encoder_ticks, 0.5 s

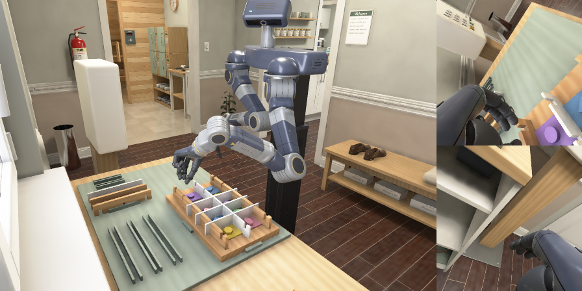R joints 84 -50 -3 122 36 -70 -94, 212 -240 786, 0 0 -100, 100 0 0, 96, tips 15 -12 123, 21 106 124, 4 106 125, -13 107 122, -28 104 102. L joints 69 42 -55 98 71 -90 -73, 474 287 977, 33 7 -94, -26 96 -2, 18, tips 15 -30 124, 23 -64 125, 6 -63 125, -10 -40 66, -22 -39 59. Torso joints 624. Base. Camera 656 1145 1448, -31 -87 -37, -94 33 1
3005,1475,2012,3437,2463,1249,976,96,15,-12,123,21,106,124,4,106,125,-13,107,122,-28,104,102,2832,2530,1422,3168,2860,1025,1216,18,15,-30,124,23,-64,125,6,-63,125,-10,-40,66,-22,-39,59,624,0,0,2048

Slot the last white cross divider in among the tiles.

3005,1474,2013,3439,2464,1247,976,96,15,-12,123,21,106,124,4,106,125,-13,107,122,-28,104,102,2564,2659,1434,2955,2841,1159,1297,18,15,-30,124,23,-64,125,6,-63,125,-10,-41,65,-21,-39,58,623,0,0,2048
